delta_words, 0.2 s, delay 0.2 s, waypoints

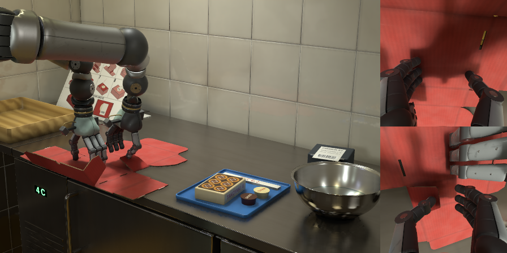R -210 582 1733, -20 97 16, -74 -26 63, 38, tips 0 -25 144, 23 31 146, 0 31 146, -23 31 147. L -330 612 1733, 1 100 0, -76 1 65, 89, tips 0 54 145, 23 -53 147, 0 -53 147, -23 -53 146. Base. Camera 632, 0 28 96, 100 0 0

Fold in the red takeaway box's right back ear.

R left 5 down 18 away 6 tipnear 2 tipright 2 close 1t500494501i500497500m500497500r500497500 L left 2 down 12 tipaway 1 tipleft 1 open 7t500500500i500499501m500495500r500500501 B500500500
